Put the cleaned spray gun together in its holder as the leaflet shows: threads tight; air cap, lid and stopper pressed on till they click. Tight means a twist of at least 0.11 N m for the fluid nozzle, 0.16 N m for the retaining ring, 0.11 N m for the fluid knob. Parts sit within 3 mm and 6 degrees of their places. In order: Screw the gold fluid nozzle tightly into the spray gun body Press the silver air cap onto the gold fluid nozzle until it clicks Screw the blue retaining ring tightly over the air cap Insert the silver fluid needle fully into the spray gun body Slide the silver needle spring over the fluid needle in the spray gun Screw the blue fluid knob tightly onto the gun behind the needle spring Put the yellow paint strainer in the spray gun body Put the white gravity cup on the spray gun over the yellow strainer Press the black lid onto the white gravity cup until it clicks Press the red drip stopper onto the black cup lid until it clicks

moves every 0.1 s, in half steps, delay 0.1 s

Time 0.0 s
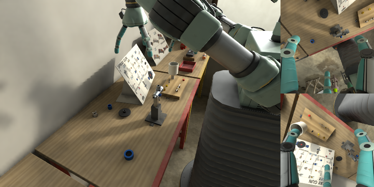C535 R564580477500600499461500408142t500418647i571541647m429541647e611544523 L499553407500600500539500592142t500582647i571459647m429459647e525513344

R502498497 L502498497
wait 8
R499500497500496500500t500501500i499500500m501500500
R491518500500480500500t500509500i492496500m508496500
R481542501500456500500t500512500i490494500m510494500
R466576504500426500500t500511500i491494500m509494500
R451602505502400501500t500507499i491495499m509495499
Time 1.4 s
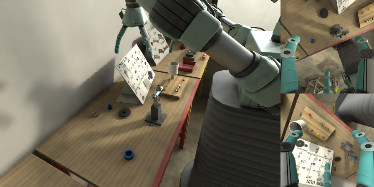C535 R563582477500600499467499405131t500427647i563537647m437537647e611545523 L499553407500600500539500592142t500582647i571459647m429459647e525513344

R443620507502382501500t500506500i491495500m509495500
R439630507502374501500t500505500i491495500m509495500
R439634507500372500500t500506500i490494500m510494500
R440634505499370502500t500507500i490494500m510494500
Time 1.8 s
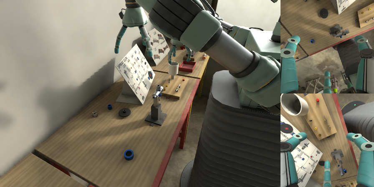C535 R555598479501600500520500402108t500436647i553530647m447530647e607552523 L499553407500600500539500592142t500582647i571459647m429459647e525513344

R441634506499370502500t500508500i490494500m510494500
R443634507499368502500t500508500i490494497m510494497
R446636506501368503500t500508500i490494493m510494493
R453636506501372503500t500508500i490494489m510494489
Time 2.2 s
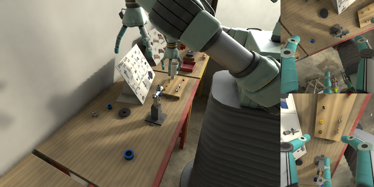C535 R545619480501600500577499436083t500445647i540523646m460523646e602560521 L499553407500600500539500592142t500582647i571459647m429459647e525513344

R467620502501388503500t500509499i489494489m511494489
R481598501501410503500t500512494i490494493m510494493
R492562498501440503500t500512490i491495497m509495497
R499534497t500512488i494497499m506497499
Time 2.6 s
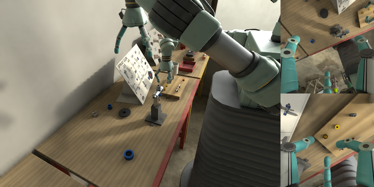C535 R539638481500600500600500491053t500457645i526515634m474515634e597567519 L499553407500600500539500592142t500582647i571459647m429459647e525513344

Rt500511491i496498499m504498499
Rt500508496
Rt500506499
Rt500505500
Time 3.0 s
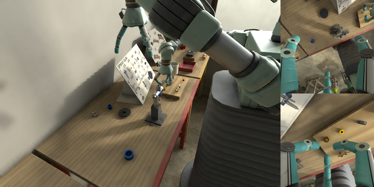C535 R539642481500600500600500505034t500472633i520512633m480512633e597569519 L499553407500600500539500592142t500582647i571459647m429459647e525513344

Rt500494502i498499499m502499499
Rt500502500i499500500m501500500
R503494499
R504494497
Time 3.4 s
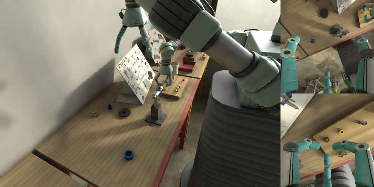C535 R539642481499600500600501505032t500472634i519511632m481511632e597570519 L499553407500600500539500592142t500582647i571459647m429459647e525513344

hold
Rt500501500
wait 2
R498514499500498500500
R496530500
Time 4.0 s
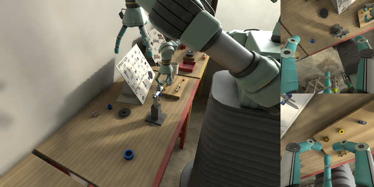C535 R539642480499600500600501505029t500477633i519512632m481512632e597569519 L499553407500600500539500592142t500582647i571459647m429459647e525513344

R493542501501496498500
R493542501
R496538500
R498536499500498500500
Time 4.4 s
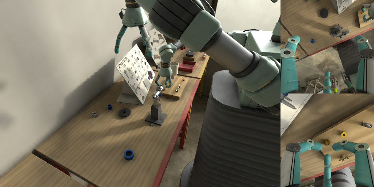C535 R538647481500600500600500507029t500477633i519512632m481512632e596572518 L499553407500600500539500592142t500582647i571459647m429459647e525513344

R501532498
R501530498
R503526499
R503520499
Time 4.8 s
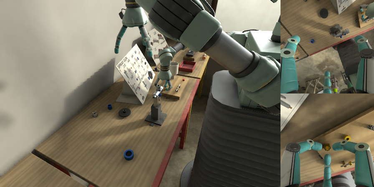C535 R538652481500600500600500507029t500477633i519512632m481512632e595575517 L499553407500600500539500592142t500582647i571459647m429459647e525513344

R501512498
hold
R503504499i501500501
Ri502500501
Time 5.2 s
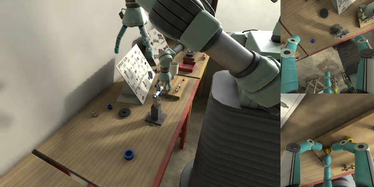C535 R537655481500600500600500508028t500478633i518511632m481512632e595577517 L499553407500600500539500592142t500582647i571459647m429459647e525513344

hold
Rm499499500
Ri502501501
Rt500501500i500500501m500499501
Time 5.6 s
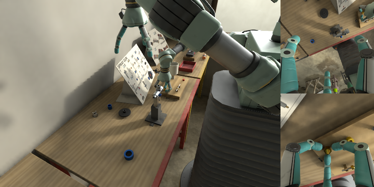C535 R537655481500600500600500508028t500478632i518510632m481512632e595577517 L499553407500600500539500592142t500582647i571459647m429459647e525513344

R504498500t500505501i496498501m504498501
R504494500t500505500
Rt500504500i496498500m504498500
R503494499t500504500i495498500m505498500
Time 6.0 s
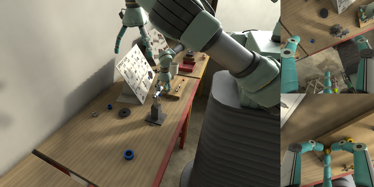C535 R537655481500600500600500507021t500482633i516509633m483510633e595577517 L499553407500600500539500592142t500582647i571459647m429459647e525513344

Ri495498500m505497500
R502492497t500499499i499499499m501499499
R502492497t500501497i496497496m504497496
R502488497t500505496i493496494m507496494
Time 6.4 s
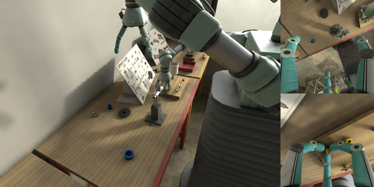C535 R538654481500600500600500507016t500484633i513508634m486508634e595577517 L499553407500600500539500592142t500582647i571459647m429459647e525513344

R501484498t500506496i491496494m509496494
R501478498t500506497i492496495m508496495
R501472498
R501466498
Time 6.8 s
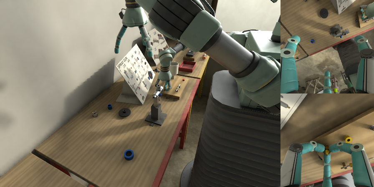C535 R538653481500600500600500507014t500484631i512507632m486507632e595576517 L499553407500600500539500592142t500582647i571459647m429459647e525513344

R503470499
hold
hold
hold
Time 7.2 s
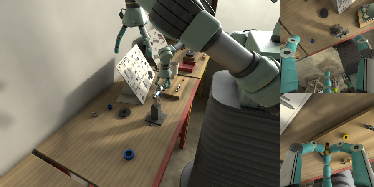C535 R538649481500600500600500507014t500485631i512508631m486507632e595573518 L499553407500600500539500592142t500582647i571459647m429459647e525513344

Rt500504498i494494496
hold
R502496497
R501486498494490503500
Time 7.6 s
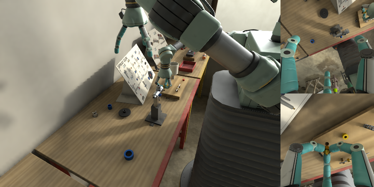C535 R538649481500600500600500507014t500484631i512507632m486507632e595573518 L499553407500600500539500592142t500582647i571459647m429459647e525513344

R501476498485474510500
R501460494473450519500
R503448483464428530500
R501444470459414541500
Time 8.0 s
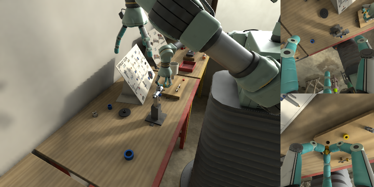C535 R537646481497600494598504517014t500484631i512507632m486507632e598573520 L499553407500600500539500592142t500582647i571459647m429459647e525513344

R499444458458408550500
R496448450460406558500
R495450444464408564500
R495454440466412573500
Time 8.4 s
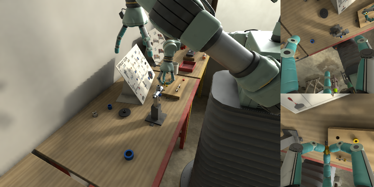C535 R537639475484594469578531554014t500484631i512507632m486507632e609574524 L499553407500600500539500592142t500582647i571459647m429459647e525513344

R495456440467416578500
R496458438471420585500
R496458438475426589500
R496460438478432596500
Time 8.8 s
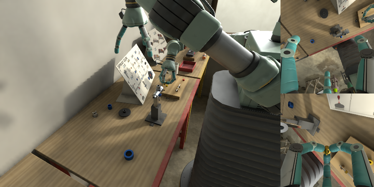C535 R536632466471577444531563571014t500484631i512507632m486507632e617580526 L499553407500600500539500592142t500582647i571459647m429459647e525513344

R494460437480438601500
R494462437482446605500
R492462436485452608500
R493466443487462601500
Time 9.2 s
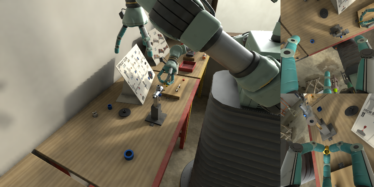C535 R535625456462553424473572564014t500484631i512507632m486507632e623590526 L499553407500600500539500592142t500582647i571459647m429459647e525513344

R495470451490472586500
R496478466492484562500
Ri494494495m509498495
hold
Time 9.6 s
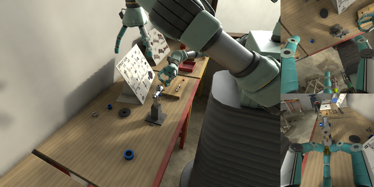C535 R533620448457528414433553552014t500484631i512507632m486507632e625602522 L499553407500600500539500592142t500582647i571459647m429459647e525513344

hold
hold
Ri494495495m507497495
Rt500503499i496496497m505498497
